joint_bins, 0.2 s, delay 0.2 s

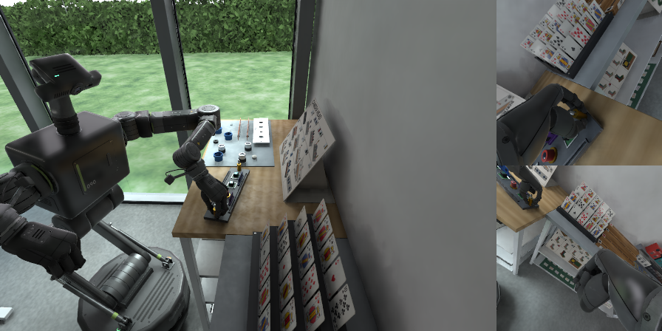R joints 117 94 -74 137 -83 80 -152, 344 -308 166, 0 0 -100, 94 33 0, 0, tips 21 44 80, 17 48 125, 6 43 74, -10 40 66, -22 39 59. L joints 98 37 -90 118 51 -76 72, 501 66 30, 4 0 -100, -97 25 -3, 8, tips 14 -34 124, 24 -55 125, 6 -58 125, -10 -43 56, -22 -42 51. Torso joints 183. Base. Camera 837 -506 654, -29 78 -55, 94 33 -3

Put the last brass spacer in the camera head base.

128 128 128 128 128 128 128 0 128 128 128 128 128 128 128 128 128 128 128 128 128 128 128 128 128 128 128 128 128 128 28 127 133 129 129 125 129 128 125 129 128 128 128 128 128 128 128 128 128 128
